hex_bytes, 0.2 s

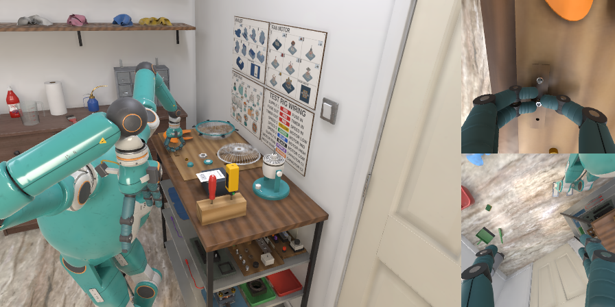R -177 442 554, 2 100 0, 15 0 99, 126, tips 0 -75 146, 12 74 147, -12 74 147. L -292 808 1643, -4 100 -1, 92 4 39, 3, tips 0 12 129, 12 -8 130, -12 -9 131. Base. Camera 821, 1 44 90, 100 -3 0

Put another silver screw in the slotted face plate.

8008008008008008000008008008008008008008008008008017FF7EF800800800FB6800800800800800800800800800800800800
